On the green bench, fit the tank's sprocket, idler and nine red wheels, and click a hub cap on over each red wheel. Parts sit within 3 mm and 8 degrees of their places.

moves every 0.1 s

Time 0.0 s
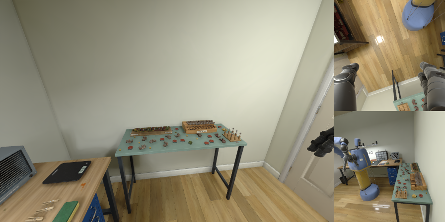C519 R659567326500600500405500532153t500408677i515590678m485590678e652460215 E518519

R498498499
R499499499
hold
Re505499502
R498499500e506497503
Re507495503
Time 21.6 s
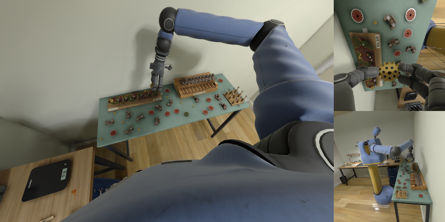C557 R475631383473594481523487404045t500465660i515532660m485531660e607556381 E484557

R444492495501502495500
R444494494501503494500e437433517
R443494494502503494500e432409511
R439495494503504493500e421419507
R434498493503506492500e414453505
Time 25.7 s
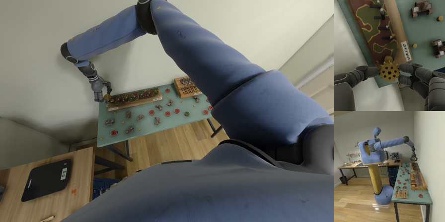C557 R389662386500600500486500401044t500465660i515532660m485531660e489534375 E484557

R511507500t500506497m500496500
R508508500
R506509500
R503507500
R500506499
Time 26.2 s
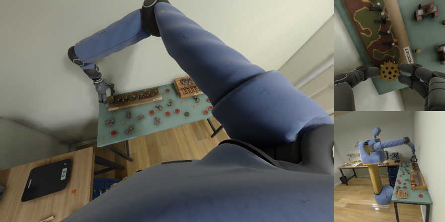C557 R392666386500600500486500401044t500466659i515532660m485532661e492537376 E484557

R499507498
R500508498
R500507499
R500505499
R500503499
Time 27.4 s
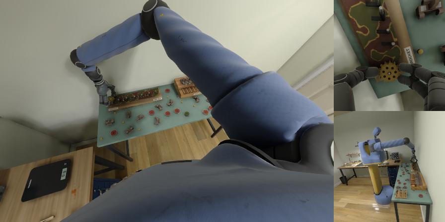C557 R392670386500600500486500401044t500465659i515531660m485531660e491540376 E484557

R500491499t500497502i500503500m500503500
R501488499t500501500i500499499m500498499
R504483498t500504500i500496499m500496499
R510478497t500507498i500494498m500494498
R525481495500499500500t500502499i500499500m500499500e522485509
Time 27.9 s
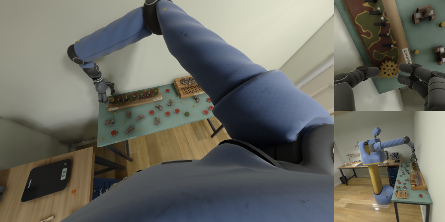C557 R393664386500600500486500401042t500466659i515530659m485530660e495535378 E484557

R541486492500498500500t500501500e535485514
R551492490499497500500i500502501m500502501e546489517
R553495489499496500500e548492516
R554498489499496499500e547495514
R555499489499496499500e547495512
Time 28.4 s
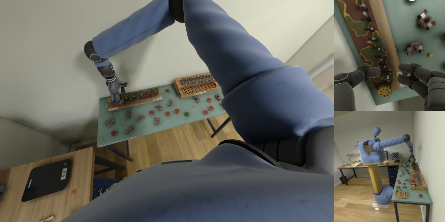C557 R419659381499600501492500400040t500468659i515530660m485530660e519528386 E484557

R553501489499495499500e546497510
R554501489499495499500e546496508
R553501489500495499500
R553502489500495499500
R554503488499495499500
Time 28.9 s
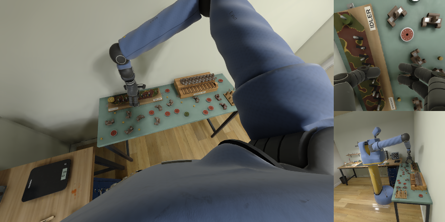C557 R445660376499600501500501400040t500468659i515530660m485530660e544525389 E484557

R554503489499495499500e547498501
R553503489499494499500e546497499
R552504489500494499500e546499498
R552504489500495499500e549501497
R554505489499495499500e552503495
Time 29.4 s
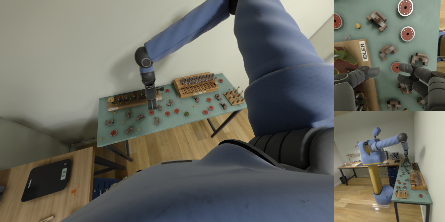C557 R477662370500600501511501401040t500468659i515530660m485530660e570524389 E484557

R554505489499495500500e554503492
R553505489500495500500
R553506489500495499500
R553507489500495499500
R553507488500496499500e553506483
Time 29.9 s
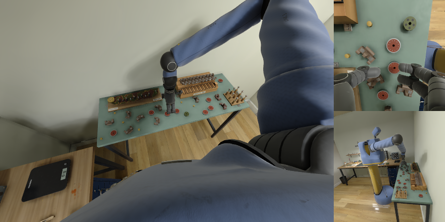C557 R506666364499600500521500402040t500468659i515530660m485530660e598527383 E484557

R553508488500496499500e554506480
R550509490500497499500e552509478
R546510491500497499500e548511478
R536509492e544518479
R525508494500499499500e537523482
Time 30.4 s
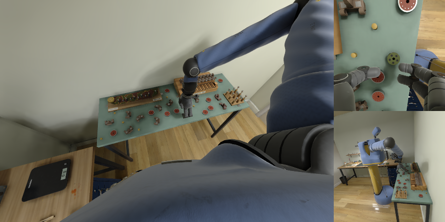C557 R530671360499600500526501404040t500468659i515530660m485530660e624532371 E484557

R515508495e526524487
R506505498e514516493
R502502498e508508496
Re505504497
R499499499500500500500
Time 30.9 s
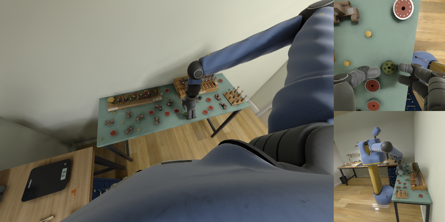C557 R536674358500600500527500404040t500468659i515530660m485530660e631539368 E484557

hold
hold
hold
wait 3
R498498499
hold
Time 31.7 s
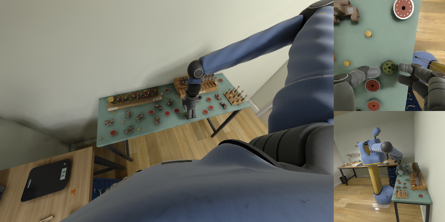C557 R536673359500600500527500404040t500468659i515530660m485530660e631538368 E484557

hold
R499499498
hold
R499500499
R499502500
R500504501
